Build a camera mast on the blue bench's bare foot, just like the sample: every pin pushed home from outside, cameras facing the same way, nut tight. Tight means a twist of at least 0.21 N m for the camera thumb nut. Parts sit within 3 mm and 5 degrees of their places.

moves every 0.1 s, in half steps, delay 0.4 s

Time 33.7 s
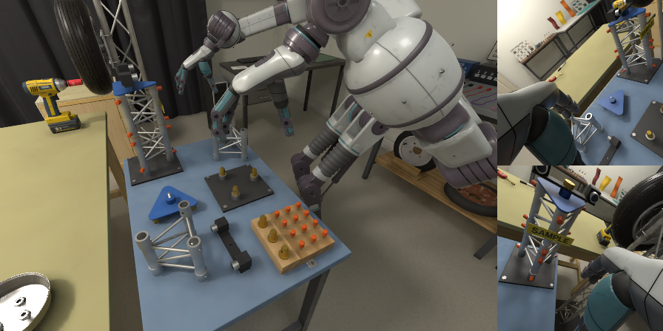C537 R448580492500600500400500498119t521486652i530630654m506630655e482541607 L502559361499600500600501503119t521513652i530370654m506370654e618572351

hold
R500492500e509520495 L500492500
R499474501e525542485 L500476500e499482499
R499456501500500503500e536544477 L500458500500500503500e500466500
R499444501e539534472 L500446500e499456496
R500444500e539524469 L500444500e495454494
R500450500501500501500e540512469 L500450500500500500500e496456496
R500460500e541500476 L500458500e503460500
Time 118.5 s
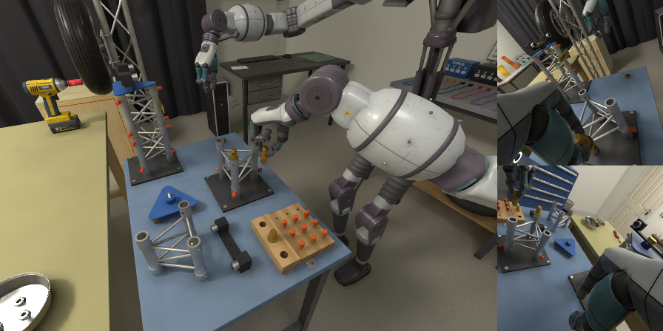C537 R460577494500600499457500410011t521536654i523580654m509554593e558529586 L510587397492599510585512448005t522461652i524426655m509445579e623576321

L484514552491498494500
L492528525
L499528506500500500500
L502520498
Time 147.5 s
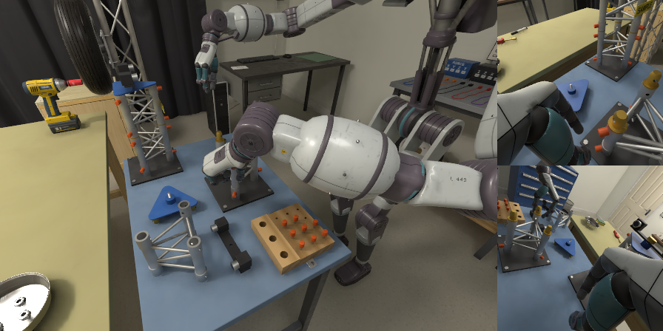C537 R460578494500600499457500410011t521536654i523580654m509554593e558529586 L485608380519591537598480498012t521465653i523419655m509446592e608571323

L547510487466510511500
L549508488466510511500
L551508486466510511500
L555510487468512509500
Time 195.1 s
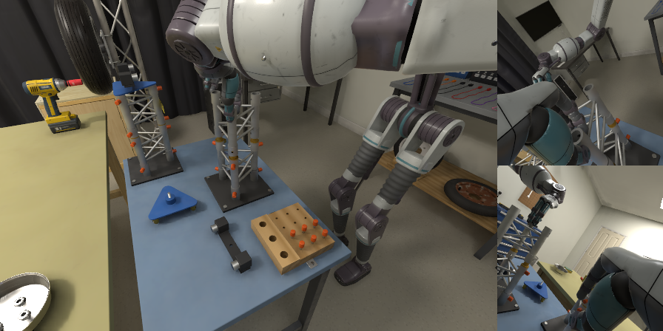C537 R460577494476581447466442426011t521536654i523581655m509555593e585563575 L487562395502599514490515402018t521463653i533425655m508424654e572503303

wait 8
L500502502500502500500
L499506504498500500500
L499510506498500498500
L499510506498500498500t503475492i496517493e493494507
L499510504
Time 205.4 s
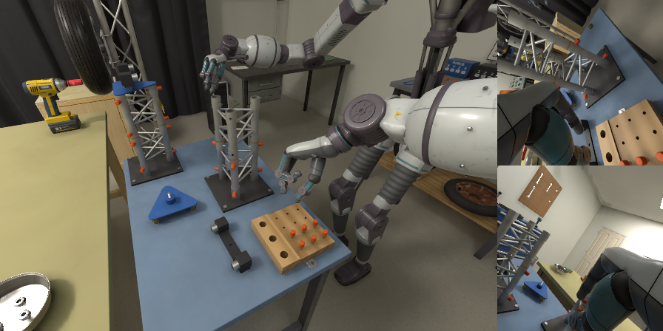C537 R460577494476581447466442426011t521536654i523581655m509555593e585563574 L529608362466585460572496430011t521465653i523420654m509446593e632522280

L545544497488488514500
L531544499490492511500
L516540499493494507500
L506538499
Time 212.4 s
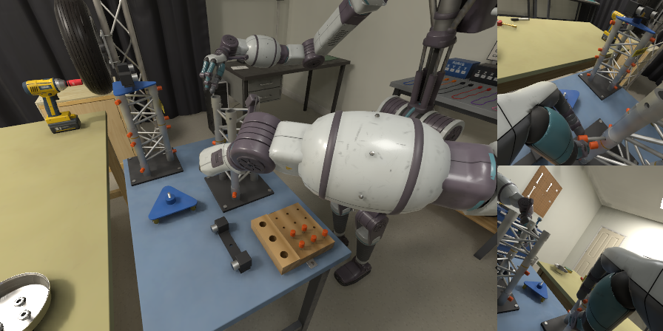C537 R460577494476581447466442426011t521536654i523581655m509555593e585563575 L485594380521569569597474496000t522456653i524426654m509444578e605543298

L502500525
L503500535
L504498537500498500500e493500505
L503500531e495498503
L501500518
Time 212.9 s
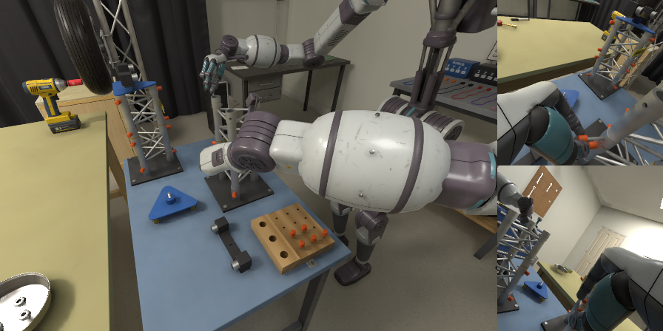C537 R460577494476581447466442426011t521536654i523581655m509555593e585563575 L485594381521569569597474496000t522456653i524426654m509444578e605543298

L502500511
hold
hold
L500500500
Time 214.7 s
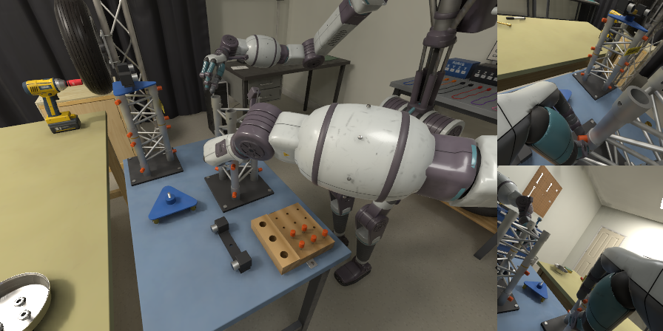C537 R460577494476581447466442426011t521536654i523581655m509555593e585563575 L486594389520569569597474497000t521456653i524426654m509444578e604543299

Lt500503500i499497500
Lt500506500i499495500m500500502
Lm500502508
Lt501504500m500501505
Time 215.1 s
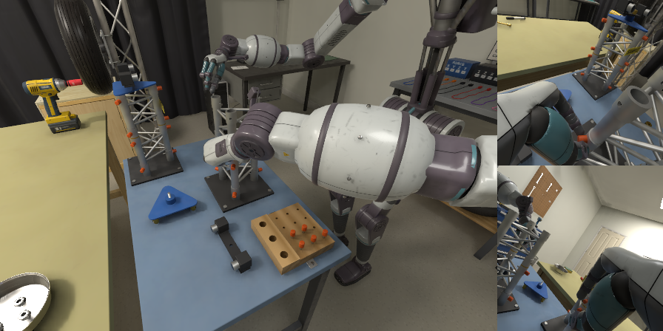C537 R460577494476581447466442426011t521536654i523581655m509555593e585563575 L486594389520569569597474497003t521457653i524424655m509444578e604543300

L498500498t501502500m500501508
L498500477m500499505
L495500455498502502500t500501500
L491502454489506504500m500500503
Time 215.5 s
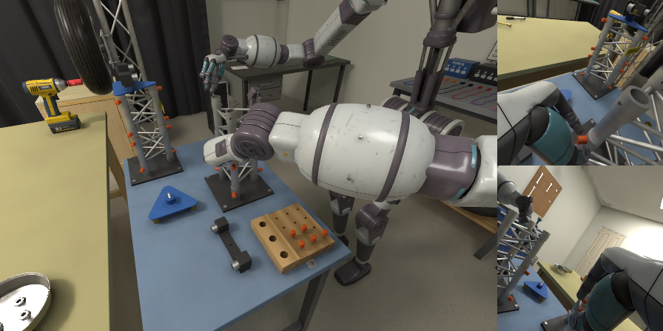C537 R460577494476581447466442426011t521536654i523581655m509555593e585563575 L486594389520569569597474497010t521463653i523420655m509445583e604543300

L487504468478512509500m500500503
L488508486472516512500
L493512495470518511500m500500502
L500516498470518513500
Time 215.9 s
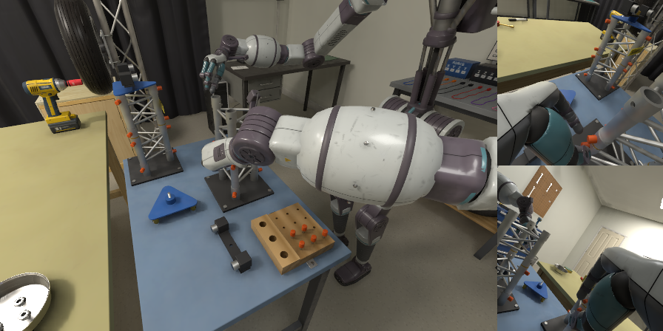C537 R460577494476581447466442426011t521536654i523581655m509555593e585563575 L485594383520570568597475497012t522464653i523419655m509445589e605543299

L509516495470518513500m500501501
L520518491470516513500
L526518488469516515500
L534518487469516515500e519484481
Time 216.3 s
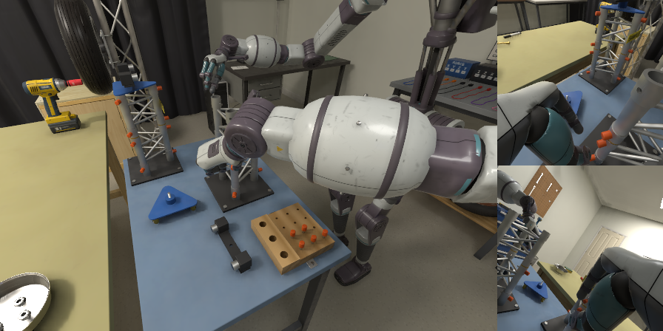C537 R460577494476581447465442426011t521536654i523581655m509555593e585563575 L483597379521584549598482489012t521464653i523419655m509445592e601539298

L541516484469516515500
L545516483471518518500
L552518480471518518500
L556516479471516516500
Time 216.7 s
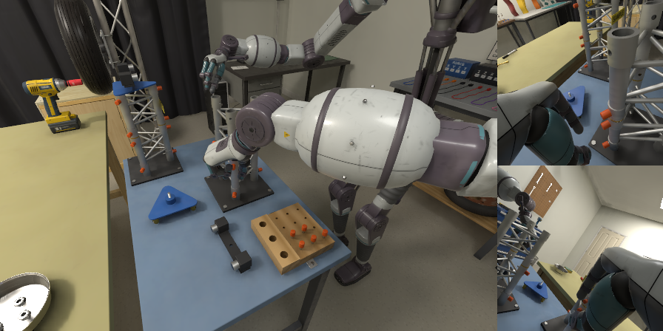C537 R460577494476581447466442426011t521536654i523581655m509555593e585563574 L487602376516595526597489480011t521464653i523419655m509446592e601537297

L560518477473516516500
L563518476473518518500
L567518474473518518500
L571518475473518518500
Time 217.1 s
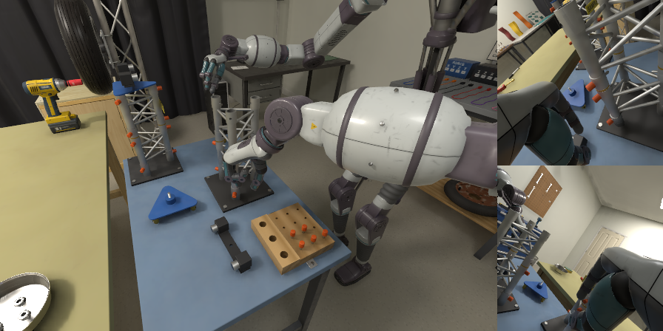C537 R460577494476581447466442426011t521536654i523581655m509555593e585563574 L498606371504600502595497469011t521464653i523419655m509446592e609535292

L575518474473520518500
L577518474473520518500e574486479
L579518474475520518500e576484480
L581518475475520518500
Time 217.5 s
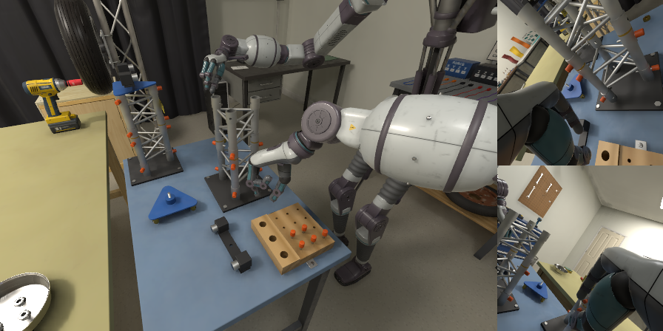C537 R460577494476581447466442426011t521536654i523581655m509555593e585563574 L511609364489598482590502457011t521464653i523419655m509446592e622534287

L585522475475522516500
L583520475475522516500
L583528477475522516500
L574536481477520515500
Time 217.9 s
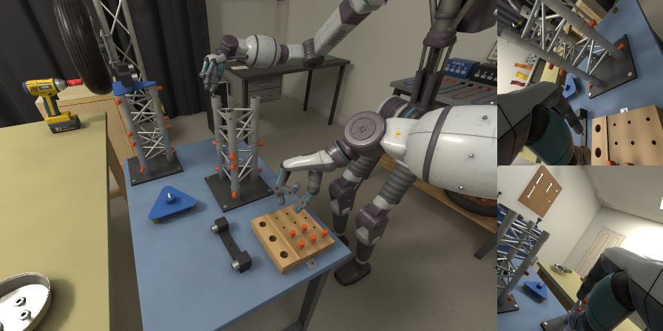C537 R460577494476581447465442426011t521536654i523581655m509555593e585563575 L530613357470588464581504442011t521464653i523419655m509446592e643531282

L561542487482518513500
L535548494486514510500
L514550498
L500546498498502502500e492520509
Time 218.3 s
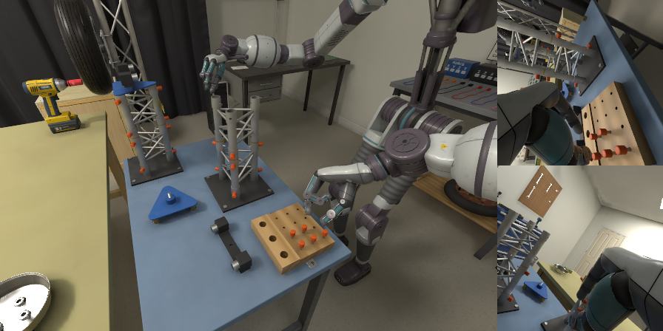C537 R460577494476581447466442426011t521536654i523581655m509555593e585563575 L546618352453576456570502429011t521464653i523419655m509446592e660528281

L498536498
L500520500
L502508502500500498500
L500500500
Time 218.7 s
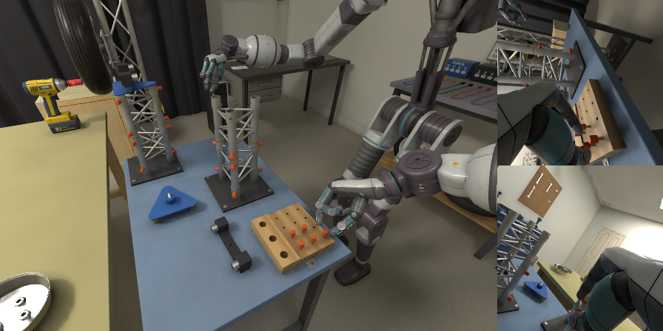C537 R460577494476581447466442426011t521536654i523581655m509555593e585563575 L551629351446571454565501424011t521464653i523419655m509446592e664531282

hold
hold
hold
L500498500t500498500i500502500
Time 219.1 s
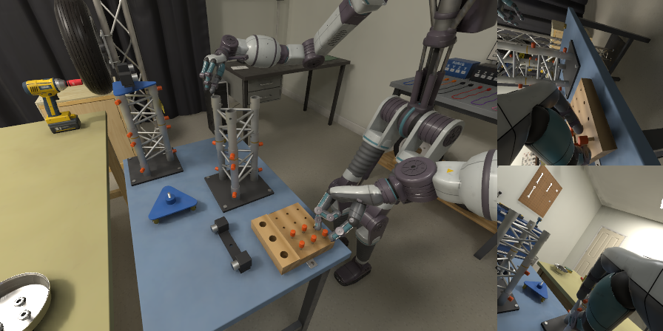C537 R460577494476581447466442426011t521536654i523581655m509555593e585563575 L551631351446571454565500424011t521464653i523419655m509446592e663533283

L500498502t500496500i500504500
hold
Lt500496500i501504500
Lt500497500i501504500
Lt500497500i501504500
Lt500497500i500504500
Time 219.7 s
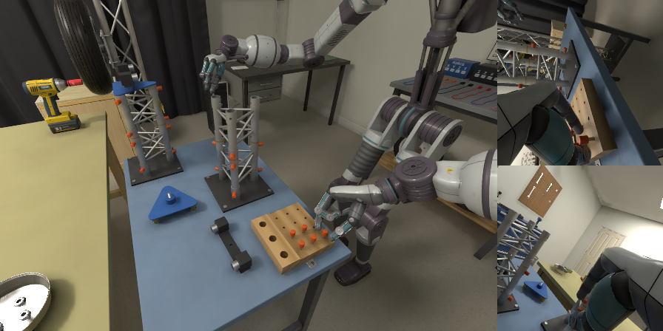C537 R460577494476581447466442426011t521536654i523581655m509555593e585563575 L551631351446571454565500424008t522462653i523422655m509446592e663533283

Lt500496500i500504500
Lt500499499i500501499
Lt501496498i501504498m500500498
Lt501492497i502508497m500501496
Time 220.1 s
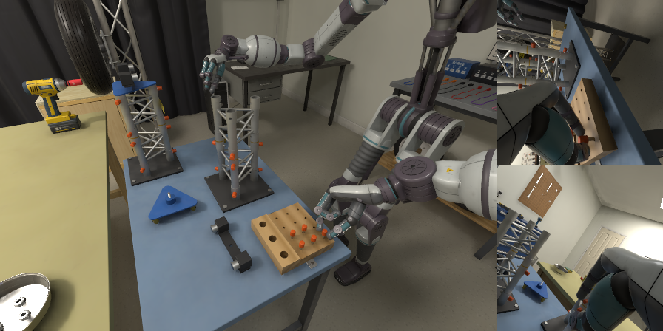C537 R460577494476581447466442426011t521536654i523581655m509555593e585563574 L551631351447571454565500424003t522459653i524425655m509446592e663533283

L500496500i501508498
L500478500m500500496
L500456500m500500496
L500444500498500502500m500500496
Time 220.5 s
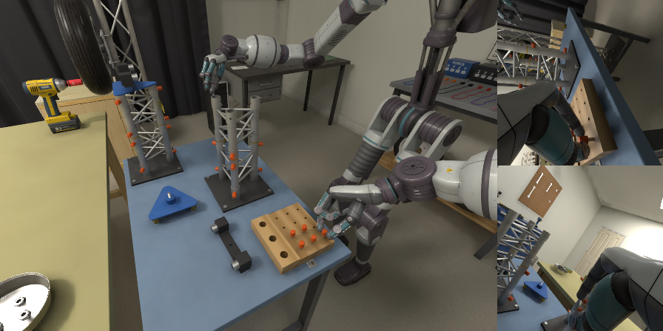C537 R460577494476581447466442426011t521536654i523581655m509555593e585563575 L551631351447571454565500424001t522458653i524427654m509446592e663533283

L494440499495500505500m500500496
L474438498488502512500
L453440501480506521500m500500496
L437450504478508525500e473520506
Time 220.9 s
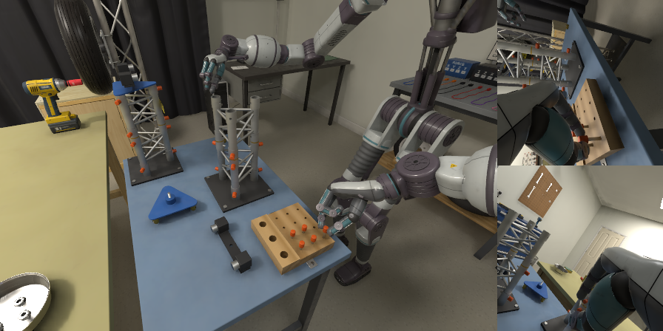C537 R460577494476581447466442426011t521536654i523581655m509555593e585563574 L551624351446571454565500424000t522457652i524427654m509446586e664528281

L429462513477508527500e462534510
L428472521475510526500m500499498
L434478530476510526500
L443480537477512527500
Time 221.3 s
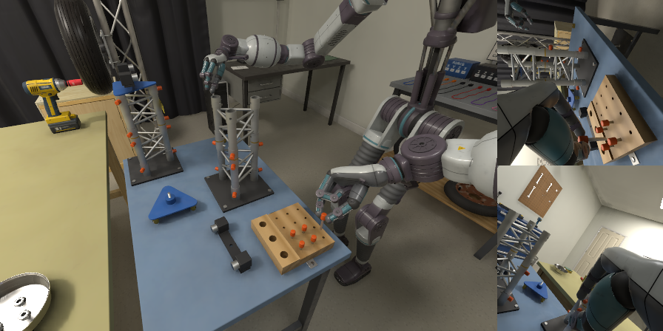C537 R460577494476581447466442426011t521536654i523581655m509555593e585563574 L545612350439561450563499423000t522457652i524428654m509446583e664527281

L453486543476512524500m500499499
L462488551476512524500
L469490556476514524500e467542527
L474492559476514524500e467538527
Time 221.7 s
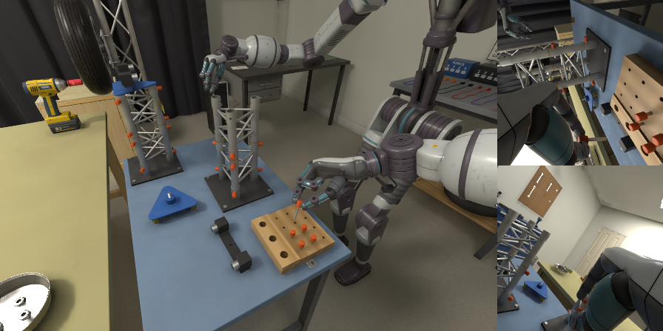C537 R460577494476581447466442426011t521536654i523581655m509555593e585563575 L529604354426539446558497419000t522457652i524428654m509445580e655536284

L480490564476514524500e471540528
L489496569476516523500e475540528
L493496572476516523500e475538528
L498496575474514522500e475536530
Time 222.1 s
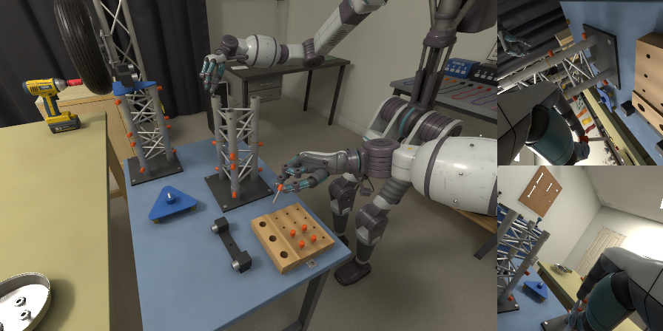C537 R460577494476581447466442426011t521536654i523581655m509555593e585563575 L520600365416515448551492414001t522457652i524428654m509444579e648547290

L504498578474514520500e475534530
L509498581474516520500e475532530
L513500583474516520500e475530530
L519502586473514520500e475530532
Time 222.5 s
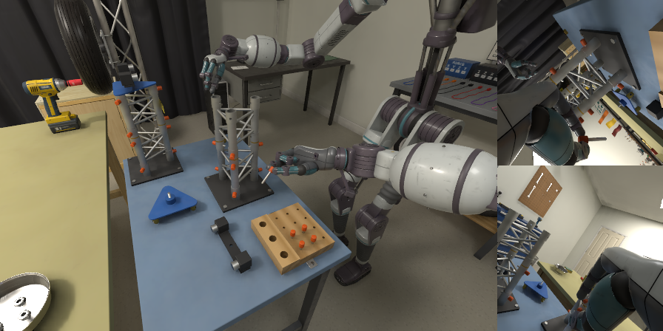C537 R460577494476581447466442426011t521536654i523581655m509555593e585563575 L516597382410487459543483411001t522457652i524428654m509444579e640557298

L522502589473514520500
L526506589473514520500
L526506589473514520500
L525508583475514518500
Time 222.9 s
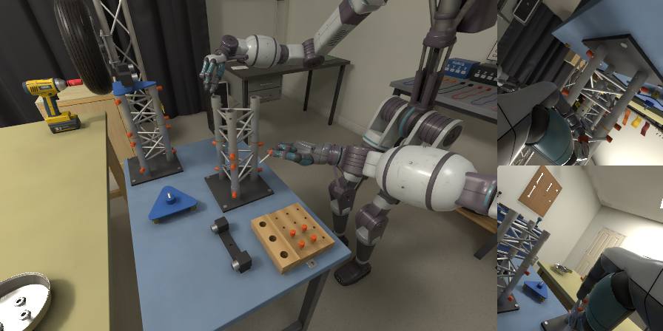C537 R460577494476581447465442426011t521536654i523581655m509555593e585563575 L518597399409469472537473411001t522457652i524428654m509444579e636563303

L521506572475512516500e474516526
L505506545480510513500
L487504518484508510500
L476504498491504505500
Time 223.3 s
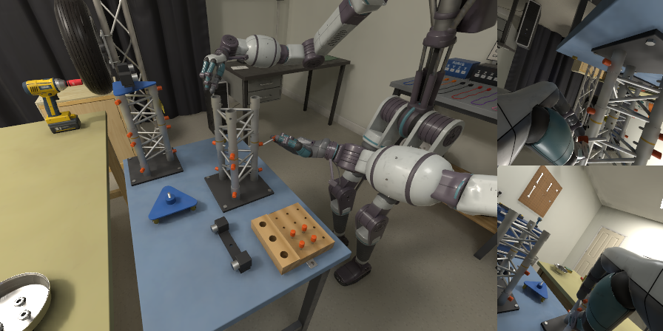C537 R460577494476581447466442426011t521536654i523581655m509555593e585563575 L524597422414449491533459415001t522457652i524428654m509444579e631571313

L471500489
L483498491
L494500497
hold
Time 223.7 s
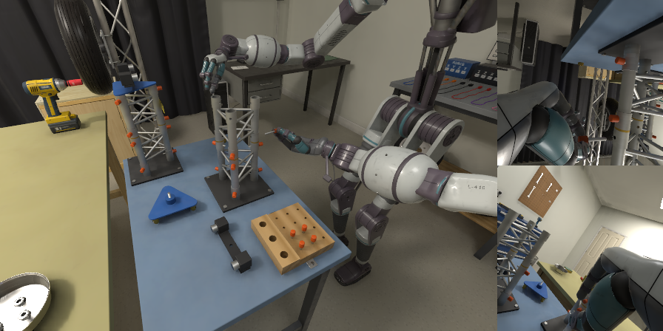C537 R460577494476581447466442426011t521536654i523581655m509555593e585563575 L525597430419441504532451419001t522457652i524428654m509444579e626572315

hold
L499500496500502500500
L497502493
L497500495
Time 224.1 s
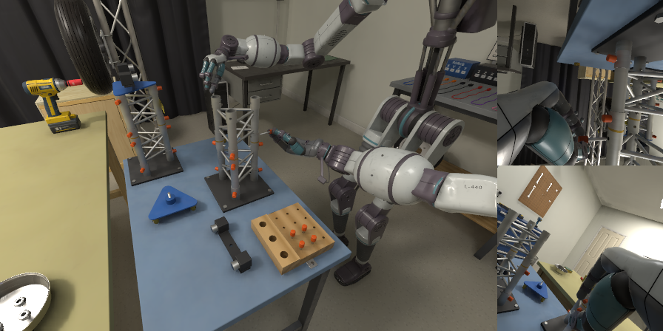C537 R460577494476581447466442426011t521536654i523581655m509555593e585563575 L521598429419441505532450419001t522457652i524428654m509444579e624571315

L496498499
L494498501
L494498501
L494500499
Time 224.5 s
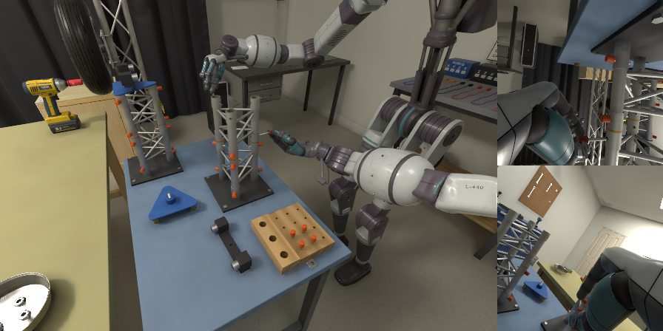C537 R460577494476581447466442426011t521536654i523581655m509555593e585563575 L521598428419441505531450419001t522457652i524428654m509444579e624570314

L496500497
L498500498
hold
hold
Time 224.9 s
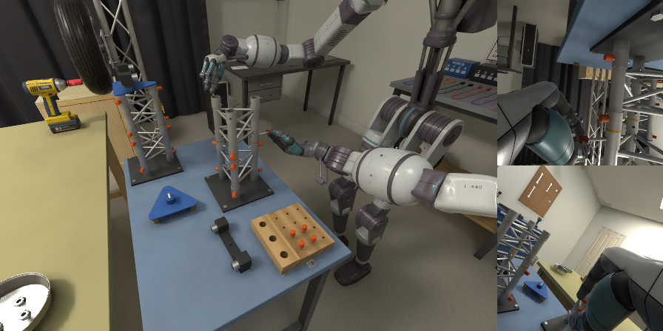C537 R460577494476581447466442426011t521536654i523581655m509555593e585563575 L520597428419441505531450419001t522457652i524428654m509444579e623570314

L489502494
L475502490
L468500487
L468500485
L472500485
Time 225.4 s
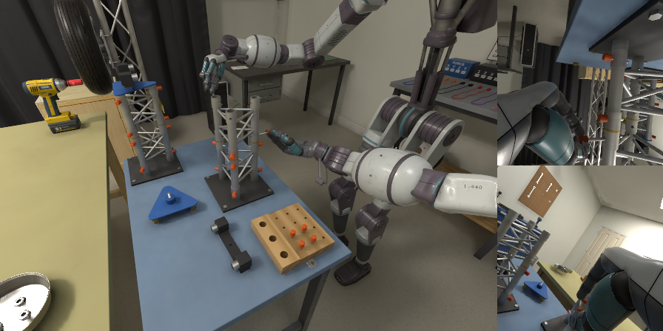C537 R460577494476581447466442426011t521536654i523581655m509555593e585563575 L519597428419441505531450419001t522457652i524428654m509444579e623570314

L481500491500500498500
L492500497
hold
hold
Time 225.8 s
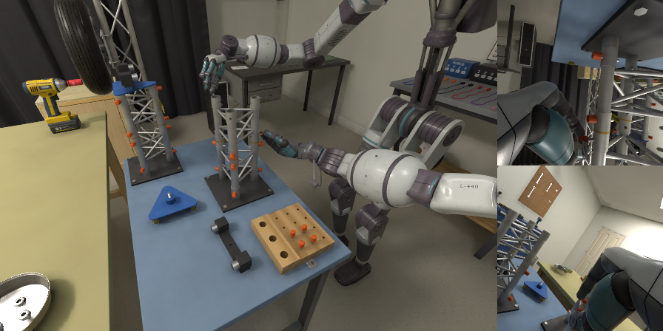C537 R460577494476581447466442426011t521536654i523581655m509555593e585563575 L512598425420441505531450419001t522457652i524428654m509444579e620568314

hold
L498500500
hold
hold
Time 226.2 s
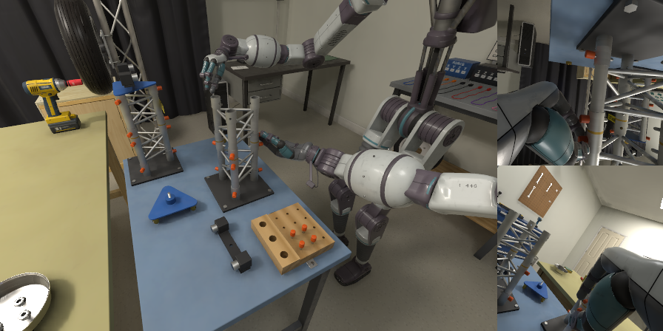C537 R460577494476581447466442426011t521536654i523581655m509555593e585563575 L511598424419441505531450419001t521457652i524428654m509444579e619568314

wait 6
Lt501495499i501506498
Lt500499500i500502500
Lt500501500i500499500
hold
Lt500501500i500499500
Lt500501500i500499500
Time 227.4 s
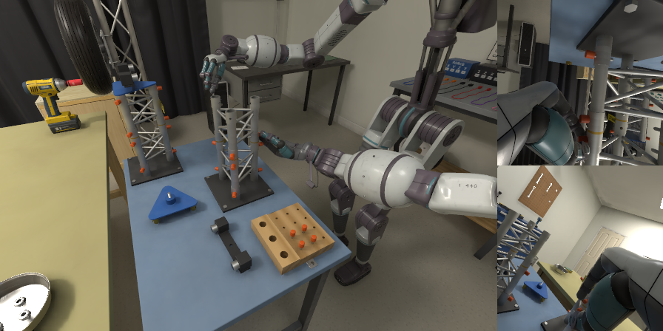C537 R460577494476581447466442426011t521536654i523581655m509555593e585563575 L511598424419442505531450419001t521457652i524428654m509444579e619568314

Lt500504500i499496500
L504500501
L523500510i499496500m500500502
R501498496 L544500519500500498500i500497500m500501506e518508499
R507490481502500500500 L549496510506494489500t501501500m500503507e535510497
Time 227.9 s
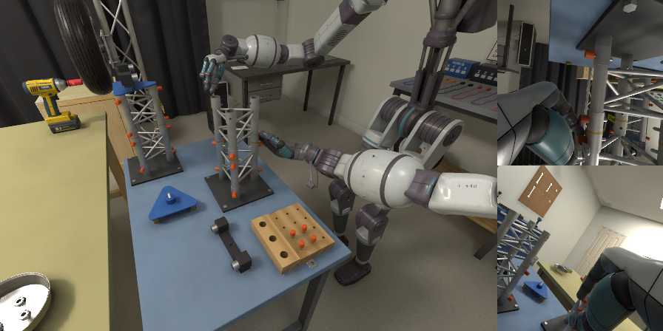C537 R460577494476581447466442426011t521536654i523581655m509555593e585563575 L511598424419442505531450419003t521459653i524426655m509444579e619568314

R516480462504500501500 L540490490512486478500t501502501m500501508e550508494
R524468441506498499500 L528486464515484472500
R528460424509498497500e480468521 L517486442513484470500m499499505
R530454412509498497500e472462524 L506482426513484468500
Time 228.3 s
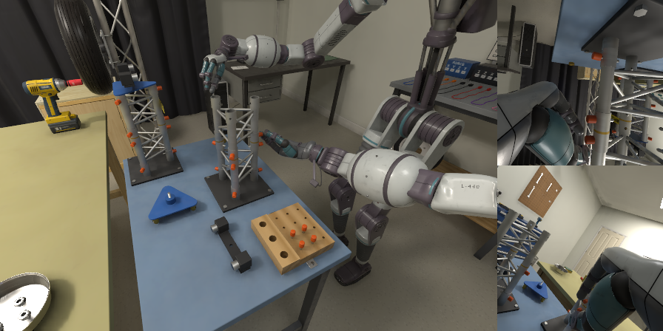C537 R460577494476581447465442426011t521536654i523581655m509555593e585563575 L515598426419442505530450419009t521462653i523421655m509445581e622569314

R533454406511498498500e463462518 L499480419515486468500m500500503
R536454404511498498500 L496478414515486468500m500500503
R535450406512498500500 L494474412513486468500e511436443
R538454405514500498500 L494476414513486468500e505428444
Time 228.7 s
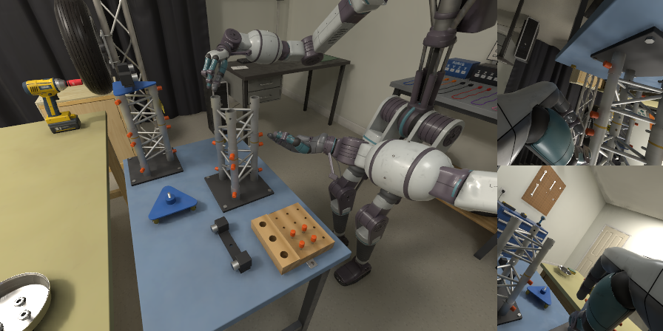C537 R465571482478584451466446423011t521536654i523581655m509555593e583558578 L522596419409459491530451418011t521464653i524420655m509446589e632568309

R538456403514500498500e434496467 L492476414513486468500e503424446
R538458401514500498500e429514448 L490474413513486468500e500418447
R540466399516502499500e424522431 L489478415516488466500e500414449
R540468399520502499500e420526416 L487476415516488466500
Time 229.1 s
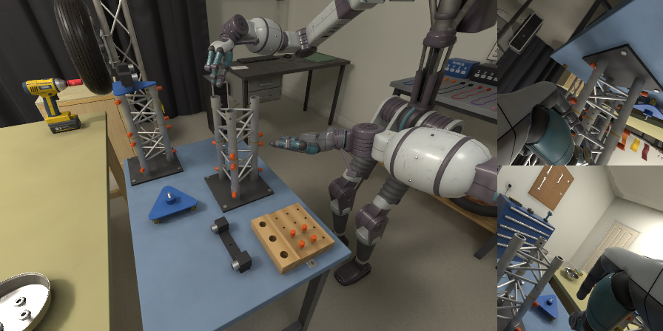C537 R473561462480589458466454418011t521536654i523581655m509555593e572550580 L521592399404484478527453416011t522465654i524420655m508446593e637556297

R545478398522504502500 L489476415516488466500
R547490398522506503500 L491476420516490466500
R551498399522506503500 L492476422516490466500
R553506399523508506500 L492476422516490466500
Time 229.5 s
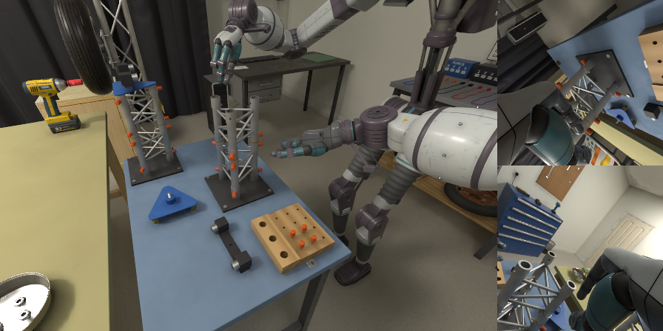C537 R482553441481594470464465413011t521536654i523581655m509555593e557552570 L520588381406511469523456413011t522464654i524420655m508446593e638538286

R554516401523508508500 L492478424518490464500
R556526404521508509500 L492480424518490464500
R557534408518508511500 L494480424518490466500
R559540410518508513500 L496482426520490467500
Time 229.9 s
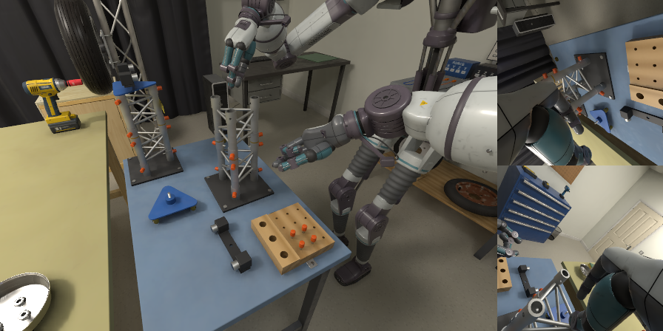C537 R492551420478597488461480410011t521536654i523581655m509555593e541558546 L518584363414537465520461410011t522464654i524420655m508446593e640519278

R558546414518508515500 L498482427520490467500
R558552416516508515500 L498484427520490467500
R556556418514506514500 L500486427520488467500
R555562422514506514500 L502488427519488469500e498474498
